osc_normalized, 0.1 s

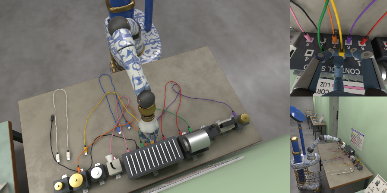R 692 -118 100, 51 -8 -86, 43 88 18, 15, tips 0 -6 145, 13 16 141, 18 -10 95. Base. Camera 861 -229 1086, -37 15 -92, 34 94 2

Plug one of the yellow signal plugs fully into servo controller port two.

[0.000, 0.000, 0.000, 0.000, 0.000, 0.000, 1.00, 0.000, -0.062, 0.034, 0.035, 0.034, 0.024, 0.000, 0.000, 0.000, 0.000, 0.000, 0.000]
